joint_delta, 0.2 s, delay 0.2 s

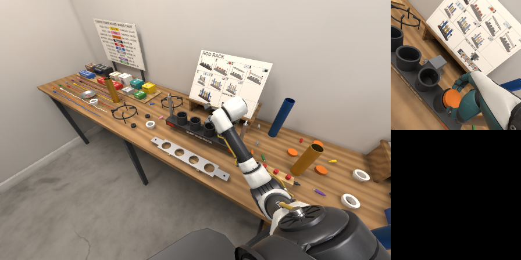R joints 20 30 109 5 -99 44, 478 -435 158, 0 0 -100, 72 -70 0, 43, tips 15 17 124, 24 74 125, 6 75 125, -10 43 56, -22 42 51. Torso joints 353. Base. Head -28 42. Camera 80 -45 658, 63 -35 -69, -47 -88 1

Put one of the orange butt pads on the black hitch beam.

R494496495494508505485t501511498i499495500m500494499r500500500l500500500 B500500500
